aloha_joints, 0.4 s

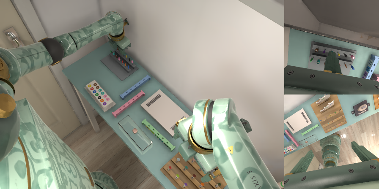R joints 113 31 -103 111 -104 98 -133, 396 -108 367, 0 0 -100, 0 -100 0, 110. L joints 34 38 -13 53 66 -91 28, 495 512 62, 14 3 -99, 24 -97 1, 0. Torso joints 439. Base. Camera 211 -181 932, 25 43 -87, 88 -48 1
[0.593, 0.659, -0.233, 0.934, 1.159, -1.583, 0.488, 0.00, 1.978, 0.545, -1.804, 1.944, -1.824, 1.710, -2.320, 1.00, 0.439, 0.000, 0.000, 0.000]

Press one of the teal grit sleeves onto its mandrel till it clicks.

[0.589, 0.661, -0.231, 0.945, 1.166, -1.598, 0.500, 0.00, 1.979, 0.543, -1.803, 1.941, -1.823, 1.711, -2.321, 1.00, 0.439, 0.000, 0.000, 0.000]
